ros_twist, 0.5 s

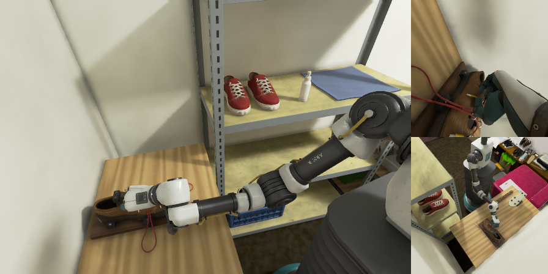R 603 -475 104, 16 -62 -77, 97 -5 24, 3, tips 17 34 106, 18 60 108, 6 43 73, -10 40 66, -22 39 59. Base. Camera 501 34 734, -26 -74 -62, -93 37 -6

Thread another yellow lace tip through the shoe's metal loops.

twist: {linear: {x: -0.001, y: -0.004, z: 0.001}, angular: {x: -0.05, y: 0.02, z: -0.01}}
gripper: {position: 0.003}
thumb: {thumb_x: 0.000, thumb_y: 0.000, thumb_z: 0.000}
index: {index_x: 0.000, index_y: 0.000, index_z: 0.000}
middle: {middle_x: 0.000, middle_y: 0.000, middle_z: 0.000}
ring: {ring_x: 0.000, ring_y: 0.000, ring_z: 0.000}
little: {little_x: 0.000, little_y: 0.000, little_z: 0.000}
cmd_vel: {linear: {x: 0.000, y: 0.000}, angular: {z: 0.000}}
